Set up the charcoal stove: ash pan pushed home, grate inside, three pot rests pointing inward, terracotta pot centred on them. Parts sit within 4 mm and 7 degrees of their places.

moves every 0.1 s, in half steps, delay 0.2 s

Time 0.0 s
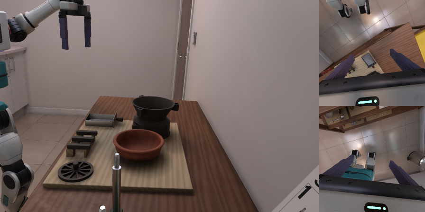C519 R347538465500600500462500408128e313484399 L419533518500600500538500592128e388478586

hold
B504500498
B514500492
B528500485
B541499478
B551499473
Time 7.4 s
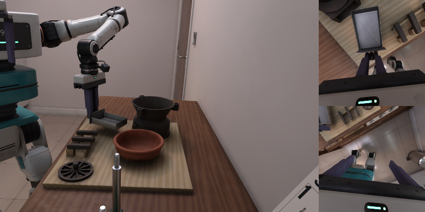C519 R382538429500600500444500417128e336484371 L445598480506600498472500404018e458500547

L508514497499480498500
hold
L500498500499500498500
hold
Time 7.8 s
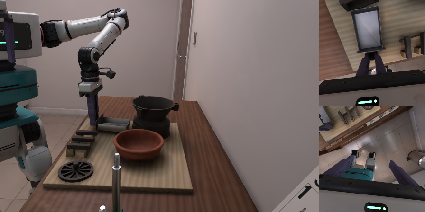C519 R382538429500600500444500417128e336484371 L446602479506600499491500400018e458502545

hold
L510498501502498499500
L520498501e502510506
L519498500e503518512
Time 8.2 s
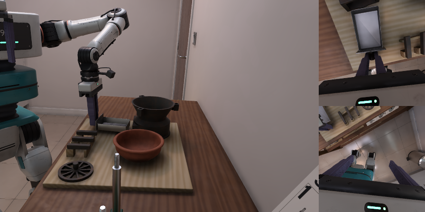C519 R382538429500600500444500417128e336484371 L446602479507600499492500400018e458502545

L516498502e502516511
L513498506
L513500506
L514500500499498498500
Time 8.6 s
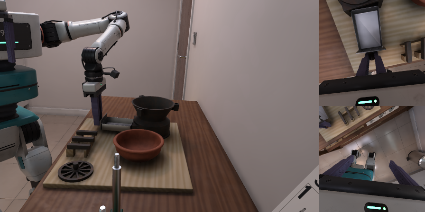C519 R382538429500600500444500417128e336484371 L451601480507600500492500400018e459505548

L520498494501494497500
L532498487502488499500
L544500484500484500500
L559502488499488498500
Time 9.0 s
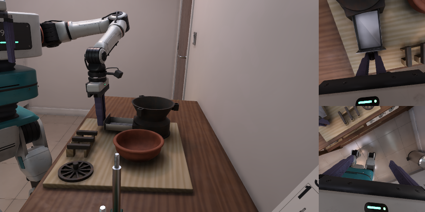C519 R382538429500600500444500417128e336484371 L454601479507600500495500400018e459505548

L569502493499494498500
L573500498
L568502502
L553502501
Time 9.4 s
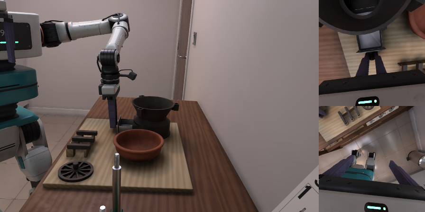C519 R382538429500600500444500417128e336484371 L470602477506600500503500400018e460507546

L538500500
L523498499
L513498501
L504500500
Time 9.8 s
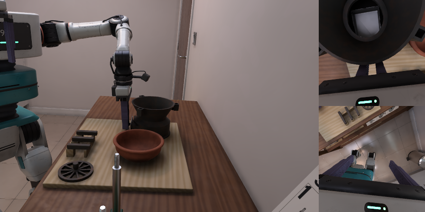C519 R382538429500600500444500417128e336484371 L478602477507600500503500400018e460509546

L504500500
hold
hold
L503500501500500500524
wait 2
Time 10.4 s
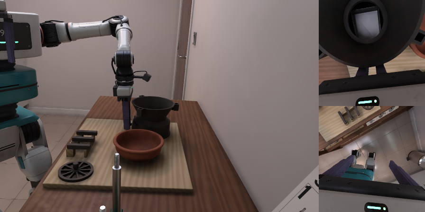C519 R382538429500600500444500417128e336484371 L479602477507600500503500400018e460509545

hold
hold
L500500500
L500490500e497488499
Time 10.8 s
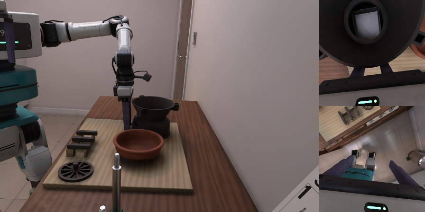C519 R382538429500600500444500417128e336484371 L480602477507600500503500400042e460509545

L497474499
L492460495
L489452490
L479448471500506500500
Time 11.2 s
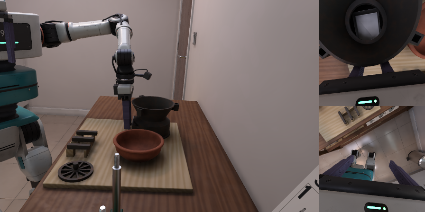C519 R382538429500600500444500417128e336484371 L479598477507600500503500400042e459506546

L462450444501518497500
L451456424500534496500
L450462415500548496500
L450468411500554496500
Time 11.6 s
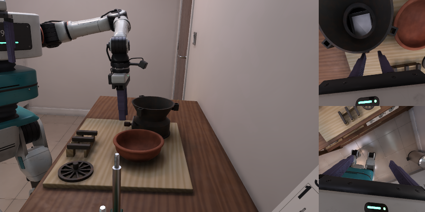C519 R382538429500600500444500417128e336484371 L473587468508600499493500400042e459501539

L452474410498558494500e491484430
L453480409497562495500e488488434
L455482408494562494500
L457488407494562494500
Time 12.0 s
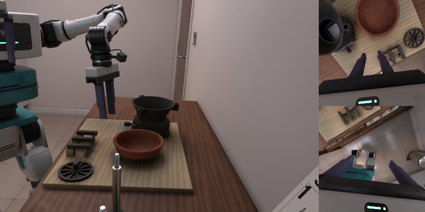C519 R382538429500600500444500417128e336484371 L462581448512599495452501412042e457498523

L462494403495564496500
L467500400493564497500
L471508400492562498500
L483522404492560498500
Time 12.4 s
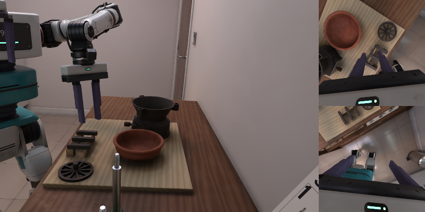C519 R382538429500600500444500417128e336484371 L454578430511599487420501440042e454499512

L499536410492558498500
L510542427492546498500
L516536454494530499500
L515522479496516498500
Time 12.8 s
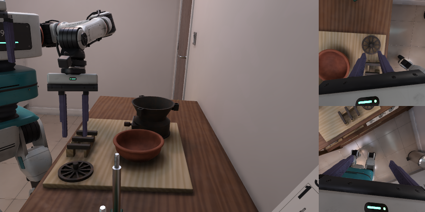C519 R382538429500600500444500417128e336484371 L450583408504598479402500482042e450508497

hold
L502502499
hold
hold
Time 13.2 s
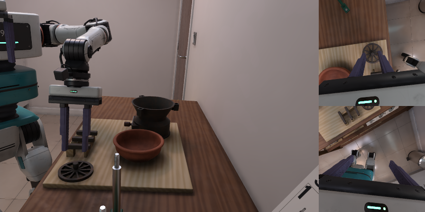C519 R382538429500600500444500417128e336484371 L452588402501597476400500497042e448514493

L501520502
L501540502
L500550500501500502500
L499550498
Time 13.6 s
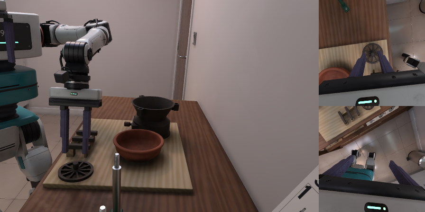C519 R382538429500600500444500417128e336484371 L452591402501597476400500497042e449515493

L500542500
L498530501
L500514500
L500504500
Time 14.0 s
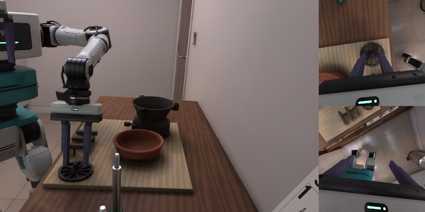C519 R382538429500600500444500417128e336484371 L452602402500597476400500497042e448521492

hold
hold
L500500500500500500460
L500500500500500500460
L500500500500500500460
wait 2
L500500500500500500478
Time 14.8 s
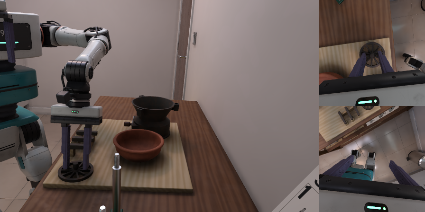C519 R382538429500600500444500417128e336484371 L452602402501597476400500497022e448522492

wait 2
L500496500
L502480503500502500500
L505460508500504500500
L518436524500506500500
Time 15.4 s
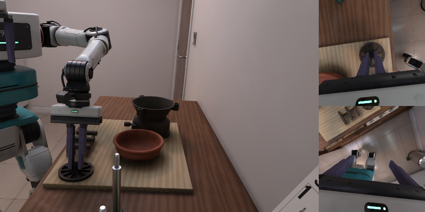C519 R382538429500600500444500417128e336484371 L452602402500597476400500497016e448522492

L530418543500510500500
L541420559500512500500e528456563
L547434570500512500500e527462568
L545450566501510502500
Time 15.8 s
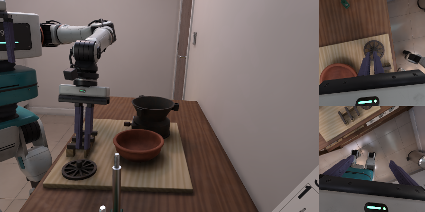C519 R382538429500600500444500417128e336484371 L458585411499597476400501504000e453512502

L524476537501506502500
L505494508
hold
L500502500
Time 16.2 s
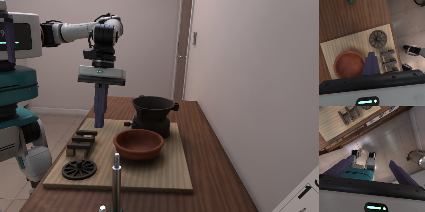C519 R382538429500600500444500417128e336484371 L464578420498597475400500509000e456509511

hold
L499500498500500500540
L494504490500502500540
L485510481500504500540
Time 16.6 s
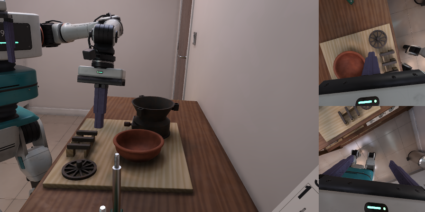C519 R382538429500600500444500417128e336484371 L464578420498597476400500509000e456509510

L476516466500506500540
L466520451500510500540
L462526444500510500526
L465532449500508500500
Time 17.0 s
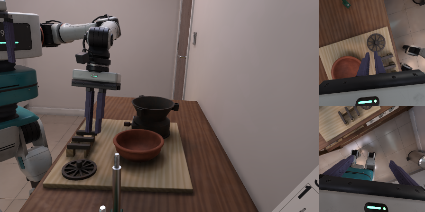C519 R382538429500600500444500417128e336484371 L459581412496597476401500515038e454511503

L477530467499506498500
L490524485
L498512494
hold
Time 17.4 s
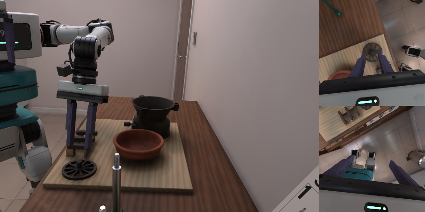C519 R382538429500600500444500417128e336484371 L454588404496597476402500519042e450515495

hold
hold
L500520500
L500540500501502502500
L498550501
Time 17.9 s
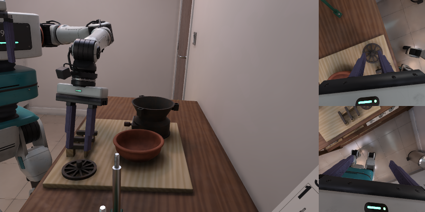C519 R382538429500600500444500417128e336484371 L454588404496597476402500519042e450515495

L500550500
L500542500
L500528500
L500514500
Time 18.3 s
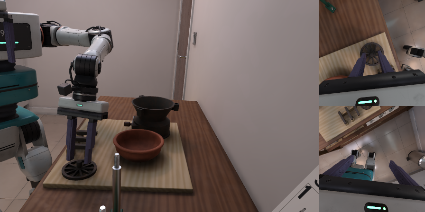C519 R382538429500600500444500417128e336484371 L454600404495597477402499520042e450522494

hold
hold
L498500501500500500460
L500500500500500500460
L500500500500500500460
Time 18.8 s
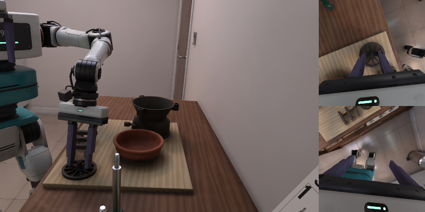C519 R382538429500600500444500417128e336484371 L453602404495597477402500520042e450523494

hold
hold
hold
hold
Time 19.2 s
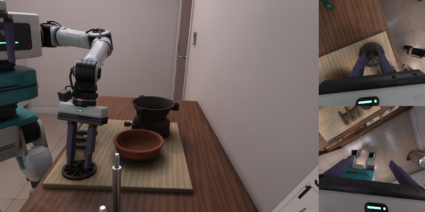C519 R382538429500600500444500417128e336484371 L453602404495597477402500520042e450523494

L500500500500500500468
hold
hold
L500496500
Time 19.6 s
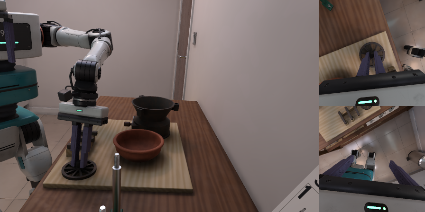C519 R382538429500600500444500417128e336484371 L453602404495597477402500520015e450523494

L503480501
L507458503
L515432516499504498500
L526414533499508498500
L540414551498510501500
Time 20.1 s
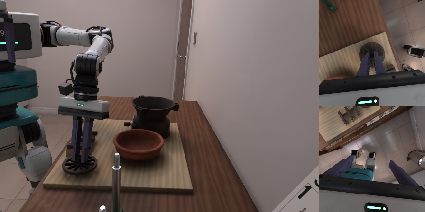C519 R382538429500600500444500417128e336484371 L455594406495597477402500521015e451519496

L546424563501512502500
L551436572501514502500
L553446575500514500500
L556454580500514500500
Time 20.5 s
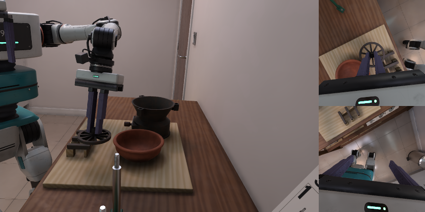C519 R382538429500600500444500417128e336484371 L465577419493597477405500530015e456511509

L557460585500516500500e514482562
L558466586500516500500
L558470586502514499500
L561474587502514499500
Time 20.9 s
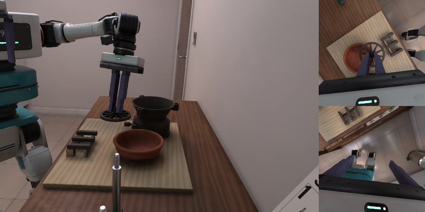C519 R382538429500600500444500417128e336485371 L476569435490597477408500540015e459509520

L559480588500514500500
L560486590500514500500
L560490590500514500500
L557498589500512500500
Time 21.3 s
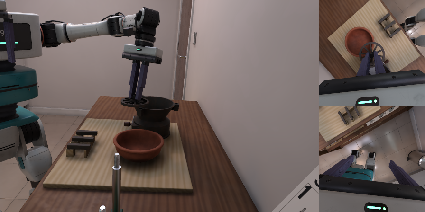C519 R382538429500600500444500417128e336485371 L491564457488597479414500551015e460508536

L551508583502510499500
L537516562
L521520536
L509512518
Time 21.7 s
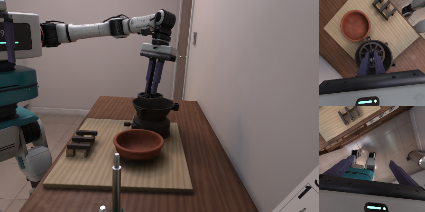C519 R382538429500600500444500417128e336485371 L501565474486597480418500557015e461510542

hold
hold
L499498498
hold
hold
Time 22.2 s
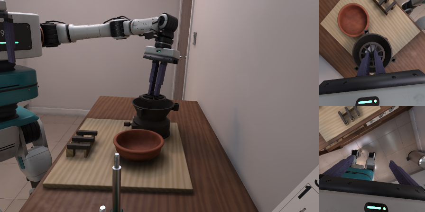C519 R382538429500600500444500417128e336484371 L503567477487597480418500557015e460511544

L500516500
L500534500501502502500e500508500
L500548500e502514499
L500554500e500518504
L500554500
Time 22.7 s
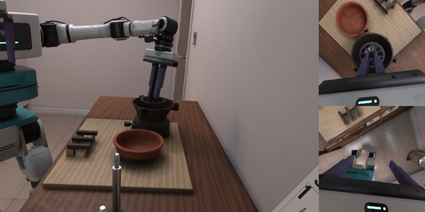C519 R382538429500600500444500417128e336484371 L503572477486597481418499557015e461513544

L500544500
L500530500
L500518500
hold
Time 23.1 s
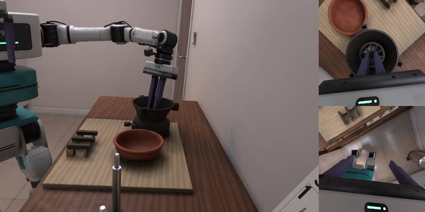C519 R382538429500600500444500417128e336485371 L503583477486597481418499557015e461517545

L500500500
hold
hold
L500502500500500500523
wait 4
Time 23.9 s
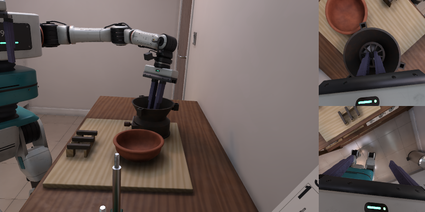C519 R382538429500600500444500417128e336485371 L503585477486597481418499557015e461518545

hold
hold
hold
L500490500
L500472500
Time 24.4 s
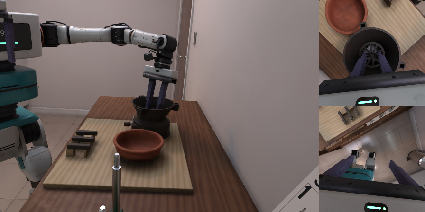C519 R382538429500600500444500417128e336485371 L503585477486597481418499557038e461518545

L500452500
L500438500
L491436494500508500500
L479448482500518500500
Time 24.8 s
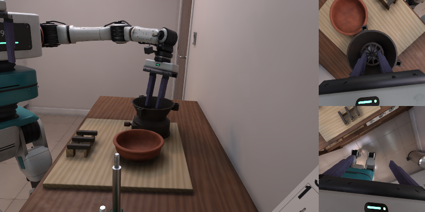C519 R382538429500600500444500417128e336485371 L503576477486597481418500557038e461514544

L457466463502530499500
L434484442503540498500
L420500430502544496500
L417510427501546497500
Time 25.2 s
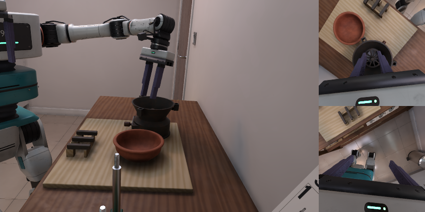C519 R382538429500600500444500417128e336485371 L496568471484597484429500571038e461511541

L417516427502546499500e498494444
L417520427502544499500e495496441
L417522427501542497500
L418528429501542497500
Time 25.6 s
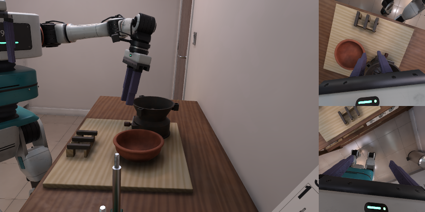C519 R382538429500600500444500417128e336484371 L475571453482598493462500592038e460510527

L420530428499540498500
L423534428499536498500
L426542429499526498500
L430548431499514498500
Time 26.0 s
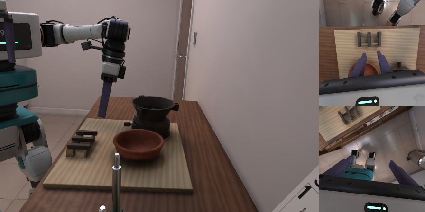C519 R382538429500600500444500417128e336484371 L460577439482598498488500599038e459512516

L445548448
L467542467
L486528485
L497512495
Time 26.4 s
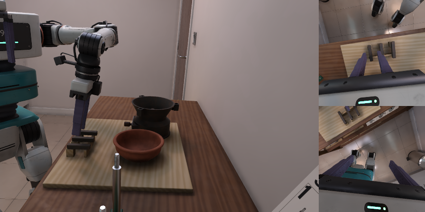C519 R382538429500600500444500417128e336484371 L445588425483599500498500600038e453518500

hold
hold
L501512502
L501526502
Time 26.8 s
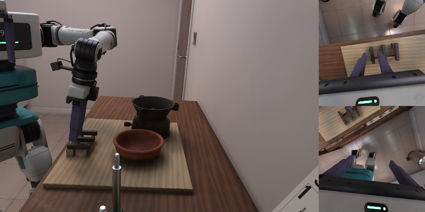C519 R382538429500600500444500417128e336484371 L445589424483599500498500600038e453519500

L500534500
L500536500
L500530500
L502518499
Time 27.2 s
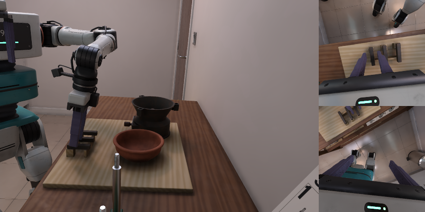C519 R382538429500600500444500417128e336484371 L445595425483598499498500600038e453521500

L500510500
hold
hold
hold
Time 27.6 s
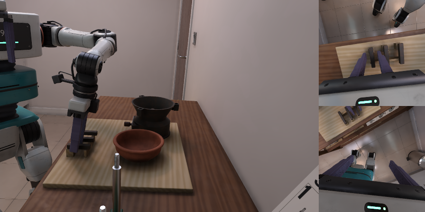C519 R382538429500600500444500417128e336484371 L445599425483599499498500600038e453524499

L500498500500500500462
hold
hold
hold
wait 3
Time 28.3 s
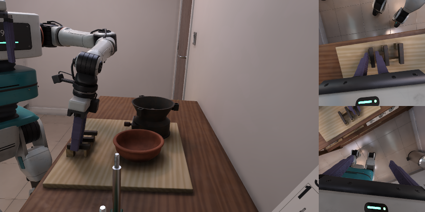C519 R382538429500600500444500417128e336484371 L445599425483599499498500600014e453524500

hold
L500492500
L500476500
L502456499500494500500
L504442502500484500500
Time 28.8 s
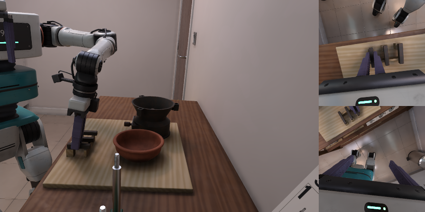C519 R382538429500600500444500417128e336484371 L445596425483599499498500600014e453522500

L515434509501466502500e508458523
L535436521501444502500
L551442531500430500500
L561450539500426500500
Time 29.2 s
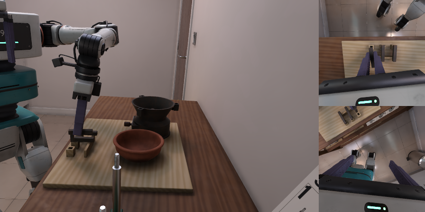C519 R382538429500600500444500417128e336484371 L449583427483598495471500596014e455514505

L565456542500424500500
L568462542500424500500
L569466544500424500500
L570470546501424502500
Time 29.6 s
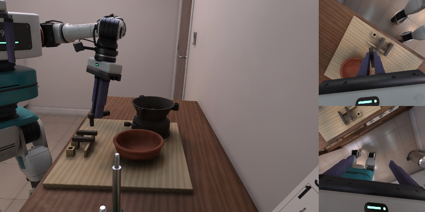C519 R382538429500600500444500417128e336484371 L461574435488598487428500570014e458510516

L570472546500424500500
L571476547502424499500e499480543
L571478547502424499500e497478535
L571480547500422500500e498484530
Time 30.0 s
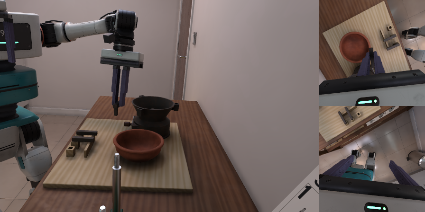C519 R382538429500600500444500417128e336484371 L479567446498598483401500511014e460505530

L572480549500422500500e497486525
L573482551500424500500e497488521
L573486551502424499500e496488512
L571488552502422499500
